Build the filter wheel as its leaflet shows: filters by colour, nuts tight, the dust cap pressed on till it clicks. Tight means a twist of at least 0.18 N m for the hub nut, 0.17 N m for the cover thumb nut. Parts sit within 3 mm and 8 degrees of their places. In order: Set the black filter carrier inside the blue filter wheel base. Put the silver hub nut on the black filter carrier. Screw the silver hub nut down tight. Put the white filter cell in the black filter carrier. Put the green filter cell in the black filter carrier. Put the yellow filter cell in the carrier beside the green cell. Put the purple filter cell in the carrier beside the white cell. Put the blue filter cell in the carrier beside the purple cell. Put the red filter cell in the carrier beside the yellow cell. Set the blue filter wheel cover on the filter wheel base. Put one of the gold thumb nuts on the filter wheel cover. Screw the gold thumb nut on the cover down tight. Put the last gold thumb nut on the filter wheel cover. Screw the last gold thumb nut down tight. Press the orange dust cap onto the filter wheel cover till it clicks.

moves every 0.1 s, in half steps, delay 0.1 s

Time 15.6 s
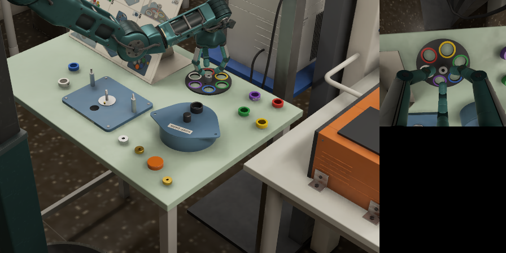C538 R514761662500600501522501402035t500474652i522513653m477513653e459712616

R501524498
R500530500
R500530500t500503500i497498500m503498500
R500524500i496498499m504498499
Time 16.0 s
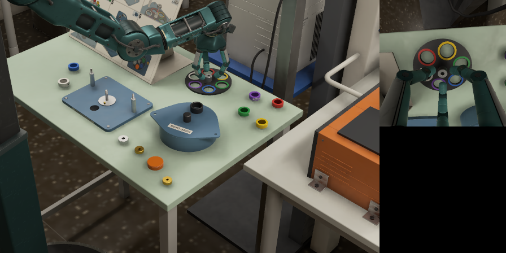C538 R514767662500600499522499402034t500475652i522513653m478513653e459712617

R500514500t500508498i490494496m510494496
Rt500501499i498499499m502499499
Rt500500501i502501501m499501501
Rt500500501m498501502
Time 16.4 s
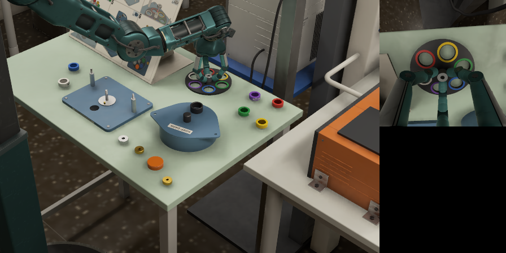C538 R514769662500600499522499402024t500479652i517510651m483510651e459712617

Rt500503501m502499501
Rt500505500
Rt500505500m504498500
Rt500504500m504498500
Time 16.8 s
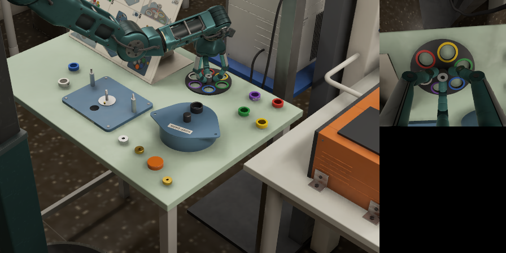C538 R514769662500600499522499402022t500482653i519511652m484509652e459712617

Rt500506497i492495497m507496497
Rt500513492i482490490m517490489
Rt500519489i475486485m524486483
Rt500515492i483490490m519489488
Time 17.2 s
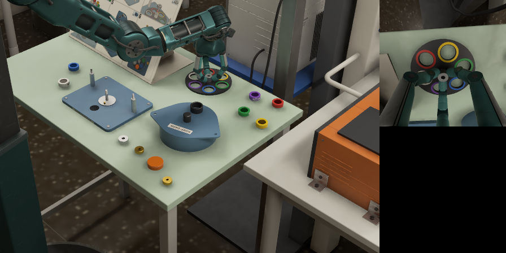C538 R514769662500600499522499402015t500484651i515509650m487508651e459712617

Rt500512494i487492493m515491491
Rt500513494
hold
Rm515491490
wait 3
R500496500i487492493m514490491
hold
Ri487492493m514490491
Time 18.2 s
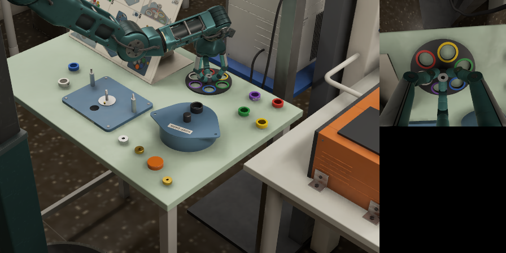C538 R514769662500600499522499402016t500484652i515509651m487508651e459712617

Ri487492493m514490491
Ri487492493m514490491
R498490499i487492493m514490491
R498474499i487492493m514490491
R500454500i488492493m514490491
R500434500t500512493i488492493m514490491
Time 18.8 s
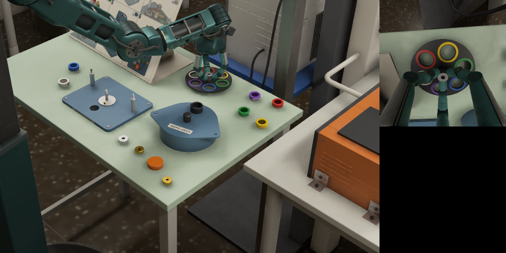C538 R514765662500600499522499402016t500484652i515509651m487508651e459712617

R500432500t500514492i485491491m516488489
R500450500t500516491i483489489m518487487
R499472502t500519490i480487487m521485485
R499486502t500520489i479487486m522484484
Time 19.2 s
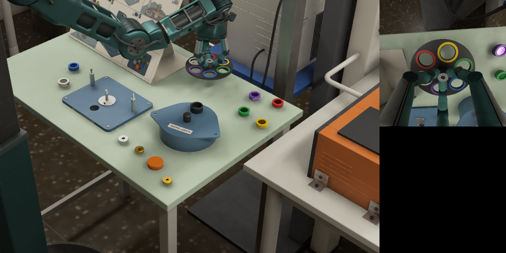C538 R514754662500600499522499402015t500484651i515508650m487508651e460710617

R500494500i479487486m522484484
Ri479487486m522484484
Ri479487486m522484484
Ri479487486m521484484
Ri479487486m521484484
R500500500i479487486m521484484
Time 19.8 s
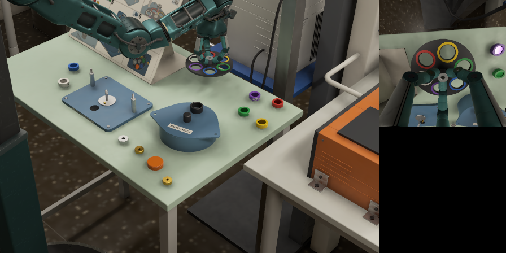C538 R514753662500600499522499402015t500484651i514508650m487507651e460710617

Ri480487486m521484484
Ri480487486m521484484
Ri480487486m521484484
Ri480487486m521483484
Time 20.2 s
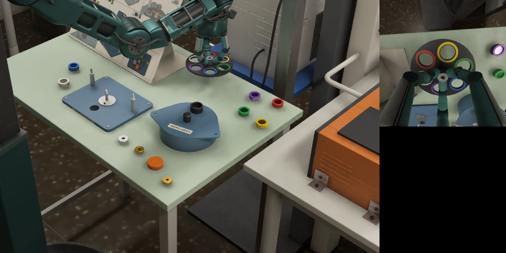C538 R514753662500600499522499402015t500484651i514508650m487507651e460710617

Ri480487486m521483484
R498500499i480487487m521483484
Ri480487487m521483484e498494499
Rt499520489i480486487m521483484e497486498
Rt499520489i480486487m521483484e497480498
Rt499520489i480486487m521483484e497478498
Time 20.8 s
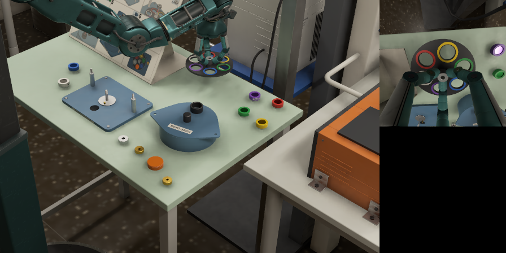C538 R514753662500600499522499402015t500484651i514508650m487507651e460708617

R500500500t499520489i480486486m521483484e496474499
Rt499520489i480486487m521483484e496468499
Rt499520489i480486487m521482484e494464498
Rt499520489i480487487m521482484e497462498
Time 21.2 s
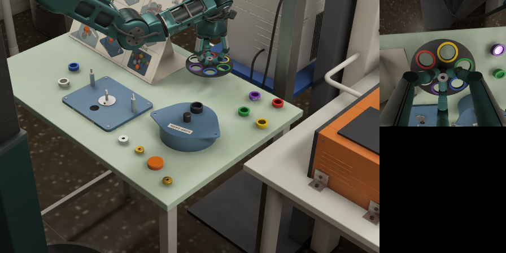C538 R514753662500600499522499402015t500484651i514508650m487507651e459701617

Rt499520489i480487487m520482484e497462498
Rt499520489i480487487m520482484e498460499
Rt499520489i480487487m520482484e500458500
Rt499520489i481487487m520482484e500456500
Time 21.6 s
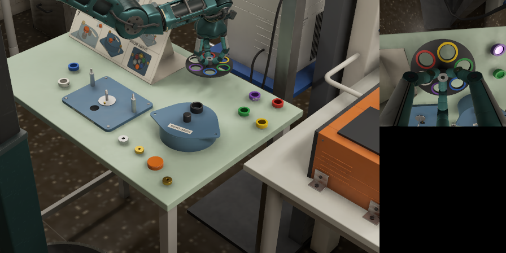C538 R514753662500600499522499402015t500484651i514508650m487507651e459693617

Rt499520489i481487487m520482484e502454501
Rt499520489i481487487m520482484e503458502
Rt499520489i481487487m520482484e503464502
Rt499520489i481487487m520482484e503472502
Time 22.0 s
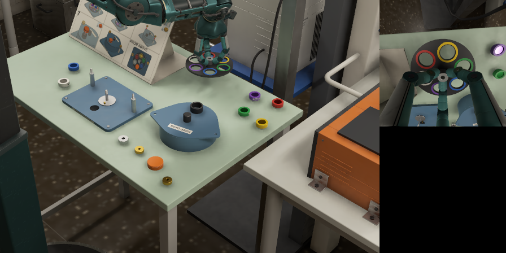C538 R514754662500600499522499402015t500484651i514508650m487507651e460684617

R499496502t499520489i481487487m520482484e502478501
Rt499520488i481487487m520482484e502484501
Rt499520488i481487487m520482484
Rt499520488i481487487m520482483
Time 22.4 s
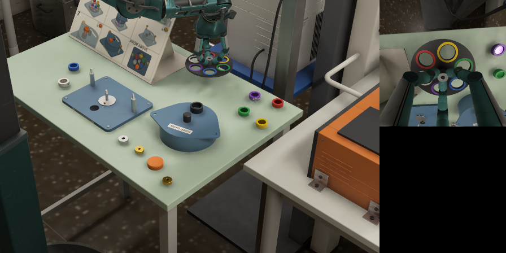C538 R514753662500600499522499402015t500485651i515508650m487507651e460680617

Rt499521488i481486487m520481483
Rt499521488i480486487m521481483
Rt499521488i480486487m521481483
R500496497t499521488i480486487m521481483
R488494486500498500500t499521488i481486486m521481483
R473492472t499520488i481486486m521481483
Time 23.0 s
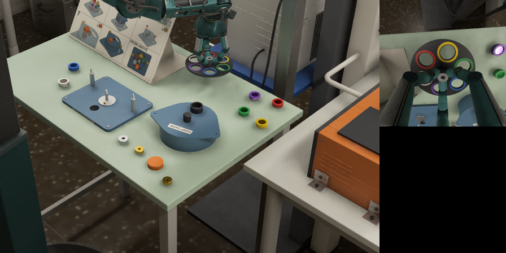C538 R514753662500600499522499402015t500485651i515508650m487507651e459682616

R452488451500494500500t499520488i481486487m520481483
R436480435500492500500t499521488i481486487m521481483
R421476428500490500500t499521488i481486487m521481483
R416476432499490502500t499521488i481486487m521481483
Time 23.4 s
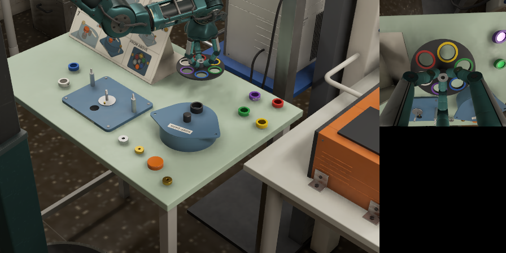C538 R504750651501600500526500404015t500485651i514508650m487507651e445696607

R410478440499490502500t499521488i481486487m521481483
R407480448499488502500t499521488i481486487m521481483
R400484457499488502500t499521488i481486487m521481483
R395488466499490502500t499521488i481486487m521480483
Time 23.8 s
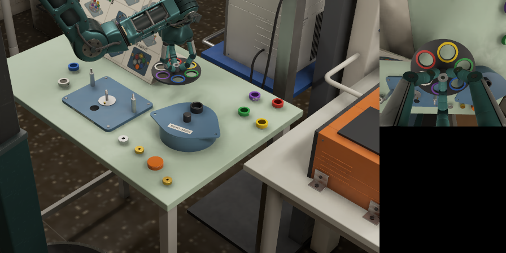C538 R485746639501600500534500406015t500485651i514508650m487507651e428706599

R391494476500490503500t499521488i481486487m521480483
R390498483500490503500t499521488i481486487m520480483
R391498488499490502500t499521488i482486487m520480483
R391498488500490500500t499521488i482486487m520480483
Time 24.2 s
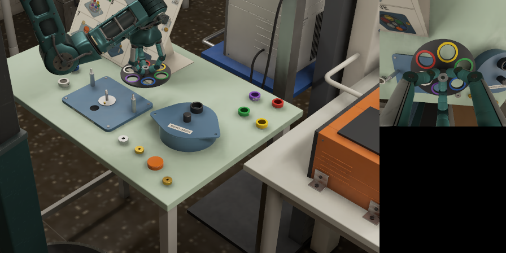C538 R462745634500600500540500408015t500485651i514508650m487507651e410710593

R398504489502492501500t499521488i482486488m520480483
R408512489502494501500t499521488i482486488m520480483
R437526490500494500500t499521488i482486488m520480483
R465538494t499521488i482486488m520480483
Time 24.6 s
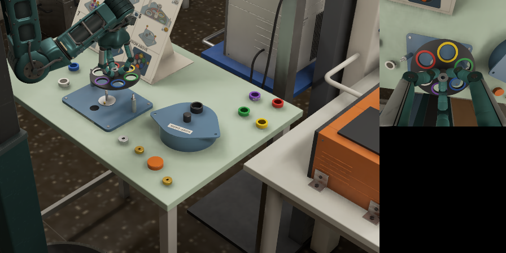C538 R442746632501600501545500411015t500485651i515508650m487507651e394710585

R487536498t499521488i482486488m520480483
R497524500t499521488i482486488m520480483
Rt499521488i482486488m520480483
Rt499521488i482486488m520480483
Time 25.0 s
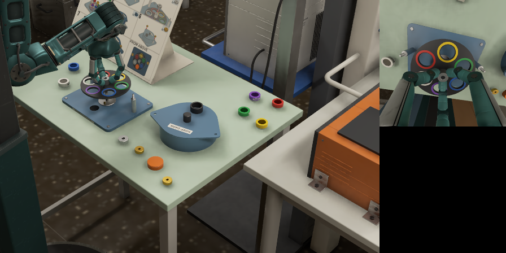C538 R439753631501600500546500411015t500485651i515508650m487507651e391710583

Rt499521488i482486488m520480483
Rt499521488i482486488m520480483
Rt499521488i482486488m520480483
R500500500t499521488i482486488m520480483
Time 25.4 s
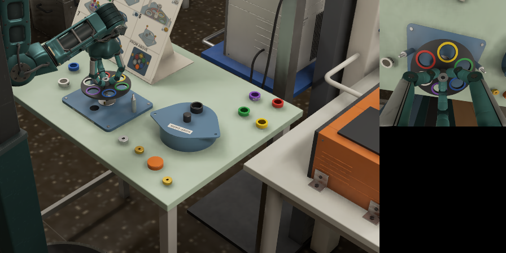C538 R439753631501600500546500411015t500485651i515508650m487507651e391710583

Rt499521488i482486488m520480483
R498510499t499521488i482486488m520480483
R498520499502500501500t499521488i483486488m520480483
R498530499t499521488i483486488m520480483
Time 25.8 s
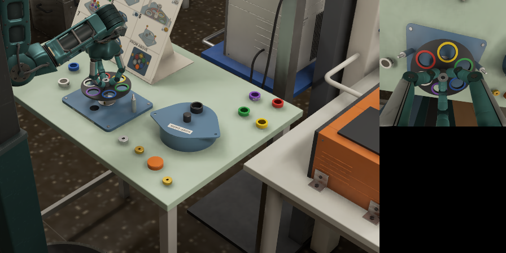C538 R439755631500600501546500411015t500485651i515508650m487507651e391710583

R498534499t499521488i483486488m520479483
R498538499501500498500t499521488i483486488m520479483
R500538500t499521488i483486488m520479483
R500530500t499521488i483486488m520479483
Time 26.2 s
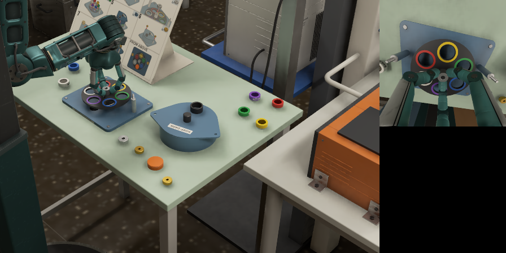C538 R439763631500600501546501411015t500485651i515508650m487507651e389710582

R500518500t499521488i483486488m520479483
R500508500t499521488i483486488m520479483
Rt499521488i483486488m520479483
Rt499520489i483486489m520479483
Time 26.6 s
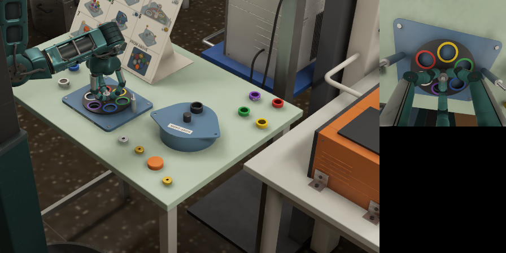C538 R439766631501600502546501411016t500484652i515509651m487508651e389710582

Rt499520489i483486489m520479483
Rt499521488i483486488m520479483
Rt499521488i483486488m519479483
Rt499517491i486489491m518485487
Rt500507497i495496497m506493496
Rt500499500i501500500m499500500
Rt500499500
Rt500498500i501501500m499501500
Rt500498500i502501500m499501500
Rt500496500i503502500m497502500
hold
Rt500497500m496502500
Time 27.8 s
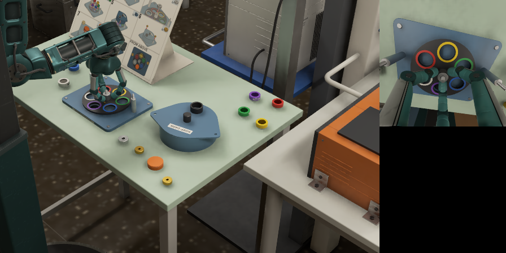C538 R439766631501600502546501411025t500479652i519511651m483510651e389710582

Rt500498500i501501501m497502501
R500498500
R500484500m498501501
R503464500t500497500i502501500m497502500
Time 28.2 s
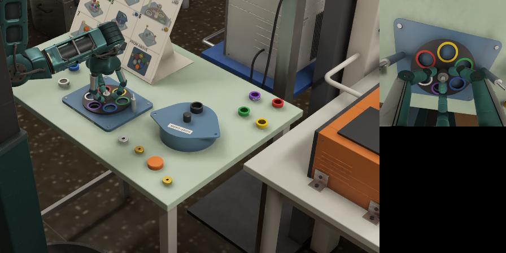C538 R439764631501600501546501411029t500477652i520512652m480511652e389710582

R513446492505504494500t500495500i504502500m496503500
R527438480508510489500
R548446463512516481500i503502501
R568460446514520478500
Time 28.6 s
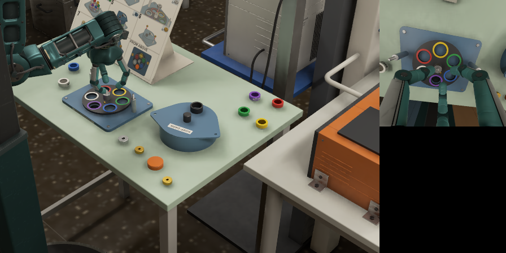C538 R444753627509599507541503409038t500472652i523514652m476514652e387709583

R574474428514524478500
R570484417509526482500
R549504412503530490500t500500501
R528520409498532499500
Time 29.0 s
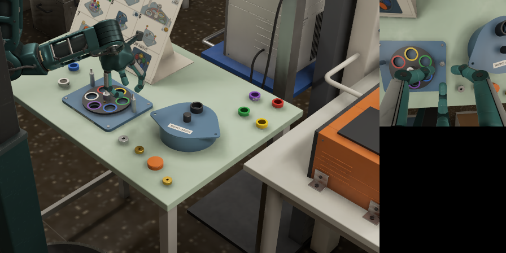C538 R458749611523597512524506403039t500472652i524514653m476514652e385709589

R504530411496532509500m499500500
R490530420494532518500
R480528430492530524500
R480524437492526527500
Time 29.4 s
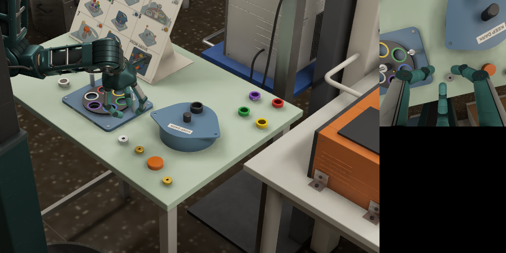C538 R457755594514599505501505400040t500472653i524514653m476514652e387710593

R483530452492522524500
R488536469494516518500
R492534484496510512500
R496522495498506506500
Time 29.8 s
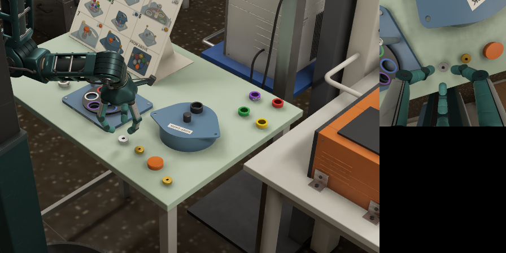C538 R454761587501600501489501401040t500472653i524514653m476514652e390710593

R500512500
hold
hold
hold
R503510502
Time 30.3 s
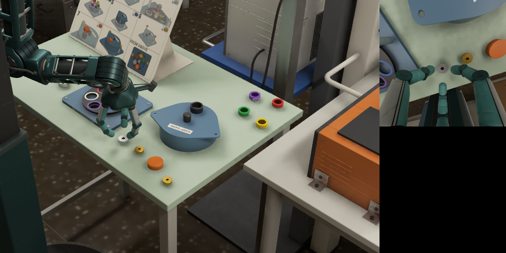C538 R454763587500600500487500401040t500472653i524514653m476514652e391710593

R504524505
R502530504
R502530501t500503500i498499500m502499501
R500522500t500503499i497498499m502499499
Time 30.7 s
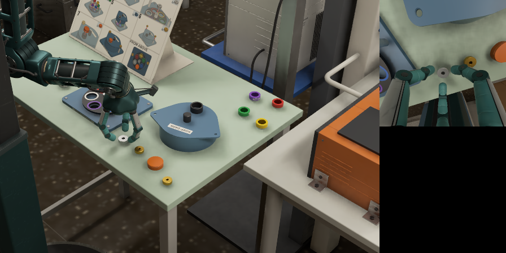C538 R455769587499600500487500401039t500473653i524514653m476514652e391710593

R500514500t500507497i492495497m507496497
R500506500t500502499i499499499m502499499
Rt500499501i501500501m500500501
hold
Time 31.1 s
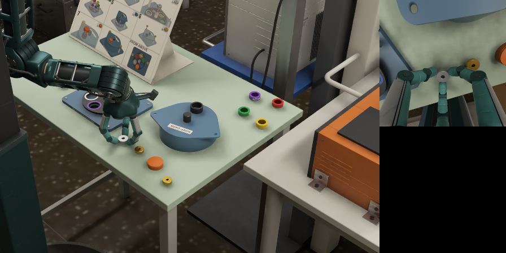C538 R455771587500600500487500401031t500477652i520512651m479512651e391710593

Rt500503501i498499501m502499501
Rt500505500i496498500
Rt500505500m504498500
Rt500504500i496498500m504498500
Rt500501500i498499500m501500500
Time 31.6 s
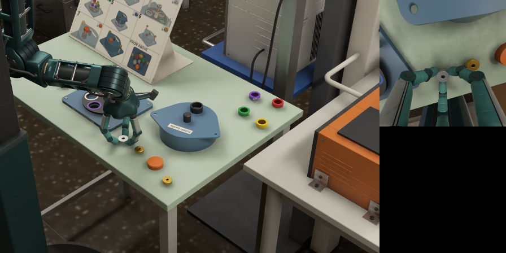C538 R455771587500600500487500401026t500480653i519511652m481511653e391710593

Rt500508496i490494495m510494495
Rt500516492i481489489m519489489
Rt500517491i479488487m521488487
Rt500515493i481489489m520489489
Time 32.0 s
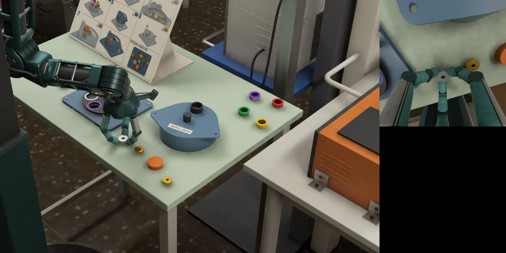C538 R455771587500600500487500401022t500482652i517510652m482510652e391710593

hold
Rt500515493i481489489m520488489
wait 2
R500482500500498497500
R502462501502496494500
